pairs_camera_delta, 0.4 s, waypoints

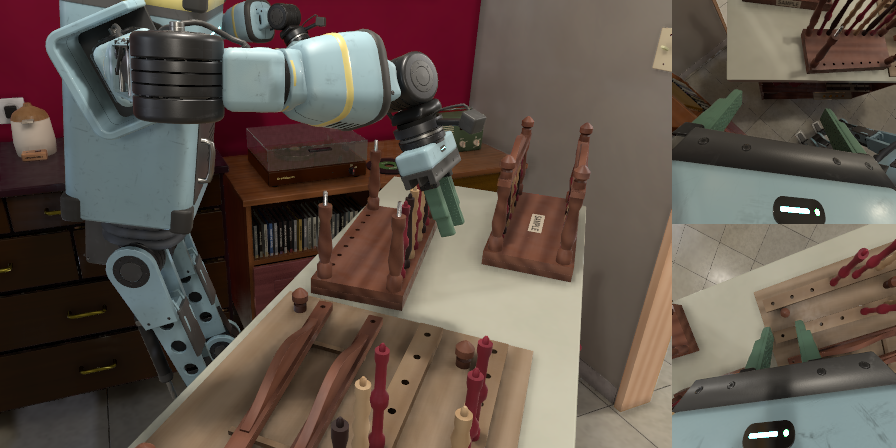R 165 -2 804, 35 91 20, -48 36 -80, 32. L -35 -382 1509, 51 86 -2, -59 33 -74, 110. Base. Camera 585, 2 -91 -42

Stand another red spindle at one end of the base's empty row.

R: position x=+15 y=+68 z=-132 rotation rx=-0.2 ry=+3.6 rz=+1.4 | L: position x=+0 y=+0 z=+0 | base forward=+0 left=+0 turn_left=+0.0
